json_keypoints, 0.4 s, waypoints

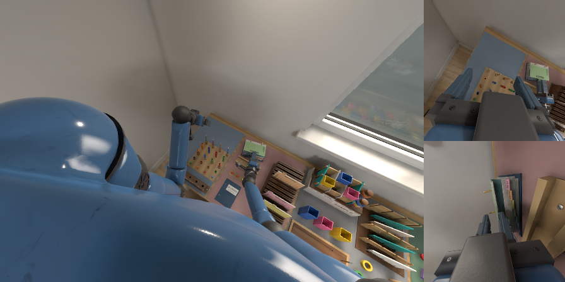R 587 -49 828, 96 9 -25, -25 -2 -97, 22. L 510 300 1083, 57 0 -82, 13 -99 9, 94. Base. Camera 92 29 1695, 47 22 -86, 43 -90 0
{"right": {"points": [471.7, -60.4, 857.7, 592.6, -48.8, 848.4, 582.3, -49.8, 807.8]}, "left": {"points": [442.4, 300.0, 1182.1, 517.6, 243.7, 1088.2, 503.1, 356.3, 1078.2]}, "base": [0.0, 0.0, 0.000]}

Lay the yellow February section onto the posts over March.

{"right": {"points": [428.1, -87.0, 896.4, 541.8, -48.8, 877.6, 535.1, -62.6, 844.4]}, "left": {"points": [441.9, 299.8, 1182.4, 517.1, 243.5, 1088.6, 502.7, 356.1, 1078.6]}}
